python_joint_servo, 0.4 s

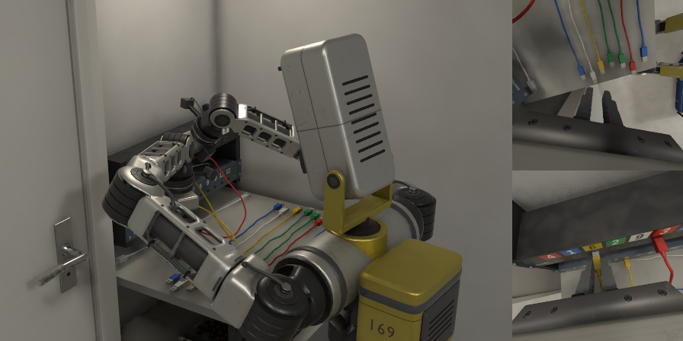R joints 90 30 -62 83 59 -86 39, 623 -150 211, 65 9 -76, 13 -99 -1, 13. L joints 115 8 -107 76 117 -84 -50, 468 -2 124, 1 0 -100, -92 39 -1, 18. Torso joints 324. Base. Camera -525 983 832, 58 -73 -37, -78 -63 0
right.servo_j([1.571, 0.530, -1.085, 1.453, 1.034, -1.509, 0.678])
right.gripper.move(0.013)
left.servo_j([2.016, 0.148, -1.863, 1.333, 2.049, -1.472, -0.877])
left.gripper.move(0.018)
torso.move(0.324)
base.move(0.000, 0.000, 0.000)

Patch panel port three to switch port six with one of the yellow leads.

right.servo_j([1.575, 0.504, -1.089, 1.398, 1.027, -1.491, 0.653])
right.gripper.move(0.000)
left.servo_j([2.013, 0.147, -1.863, 1.328, 2.049, -1.472, -0.881])
